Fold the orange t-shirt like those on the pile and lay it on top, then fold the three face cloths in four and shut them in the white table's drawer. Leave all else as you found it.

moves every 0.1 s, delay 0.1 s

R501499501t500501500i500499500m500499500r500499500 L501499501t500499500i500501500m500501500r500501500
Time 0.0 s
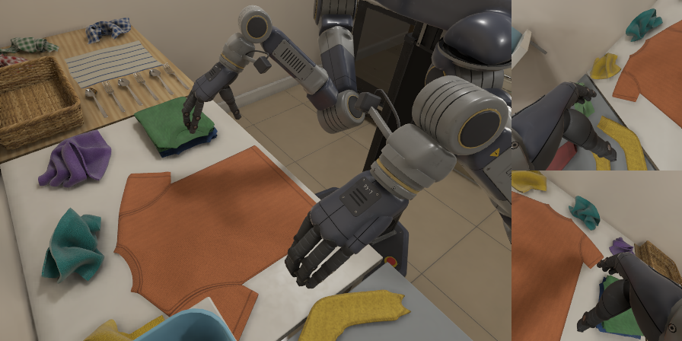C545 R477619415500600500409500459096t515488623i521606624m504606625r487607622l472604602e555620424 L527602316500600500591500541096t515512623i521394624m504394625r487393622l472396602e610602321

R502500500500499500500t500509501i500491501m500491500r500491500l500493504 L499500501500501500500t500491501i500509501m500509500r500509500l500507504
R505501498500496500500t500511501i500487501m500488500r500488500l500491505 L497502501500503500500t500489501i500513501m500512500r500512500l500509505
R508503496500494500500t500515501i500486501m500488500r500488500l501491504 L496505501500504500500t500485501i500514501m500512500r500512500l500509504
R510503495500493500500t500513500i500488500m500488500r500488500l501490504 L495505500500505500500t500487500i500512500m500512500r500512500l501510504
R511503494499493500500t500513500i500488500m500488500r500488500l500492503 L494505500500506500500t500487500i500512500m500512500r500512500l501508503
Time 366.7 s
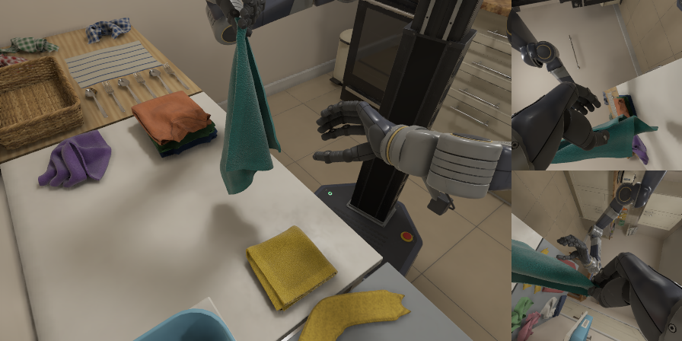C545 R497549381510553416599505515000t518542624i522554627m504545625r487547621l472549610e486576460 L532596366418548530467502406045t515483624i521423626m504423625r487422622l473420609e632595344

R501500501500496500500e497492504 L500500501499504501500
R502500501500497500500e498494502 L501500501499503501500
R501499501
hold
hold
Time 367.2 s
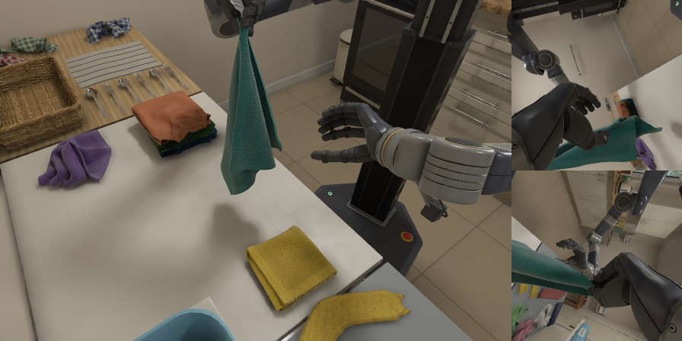C545 R497549382516553417597505522000t518542624i522554627m504545625r487547621l472549610e485573462 L532596366419547535460500408045t515483624i521423626m504423625r487422622l473420609e630593343

hold
hold
hold
hold
hold
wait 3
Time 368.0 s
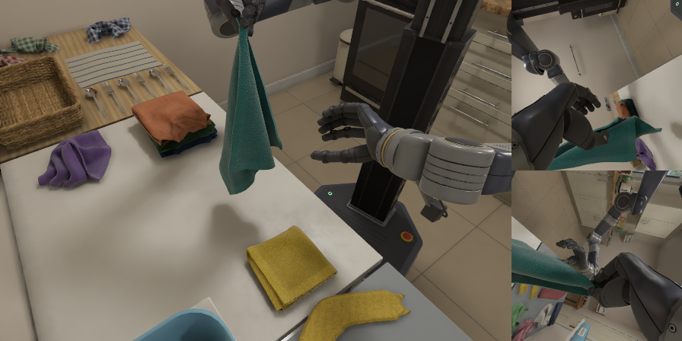C545 R497549382516553417597505522000t518542624i522554627m504545625r487547621l472549610e485573462 L532596366419547535460500408045t515483624i521423626m504423625r487422622l473420609e630593343

hold
hold
hold
hold
hold
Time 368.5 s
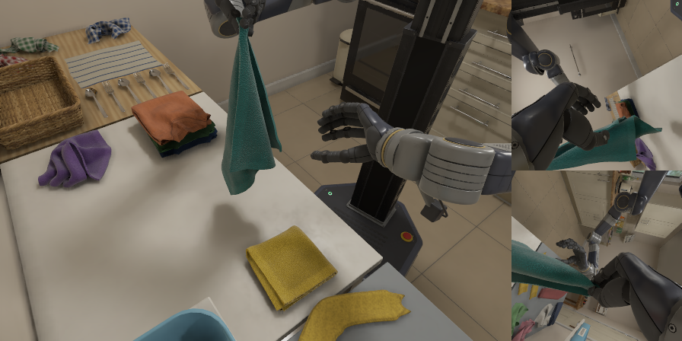C545 R497549382516553417597505522000t518542624i522554627m504545625r487547621l472549610e485573462 L532596366419547535460500408045t515483624i521423626m504423625r487422622l473420609e630593343

hold
hold
hold
hold
hold
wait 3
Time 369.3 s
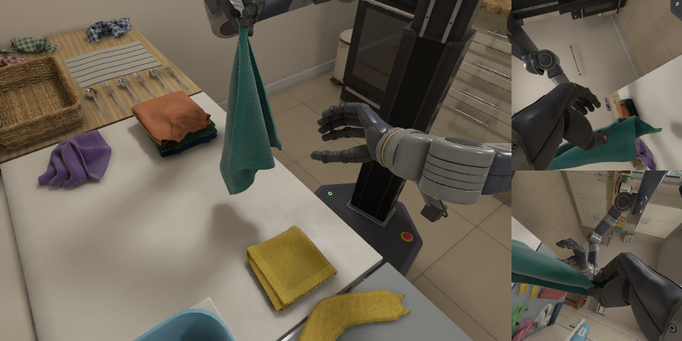C545 R497549382516553417597505522000t518542624i522554627m504545625r487547621l472549610e485573462 L532596366419547535460500408045t515483624i521423626m504423625r487422622l473420609e630593343

hold
hold
hold
L499500501500501500500t500496500i500505500m500504500r500504500l500503500
L496501503m500505500r500505500l500504500
L494502504501502501500t500496500i500505500r500505500
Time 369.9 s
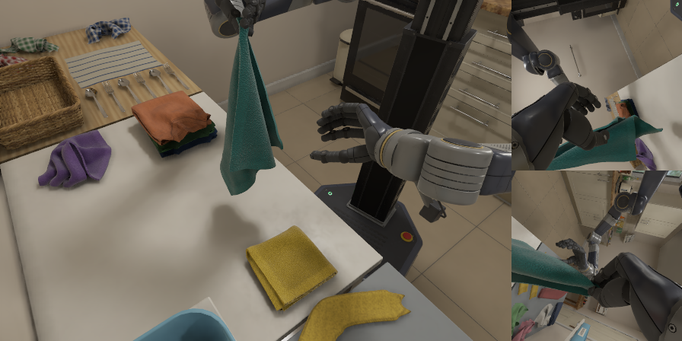C545 R497549382516553417597505522000t518542624i522554627m504545625r487547621l472549610e485573462 L532596366419547536459500409042t515482624i521425626m504425625r487424622l473422609e629593343

L494503505501502501500t500496500i500504500m500505500r500505500l500504500
L493503506500503501500t500496500l500504500
L491503506500503501500i500503500m500501500
L490504507500503501500t501487497i500508498m500503499
L490505508500503501500t500497499i500502499m500501500
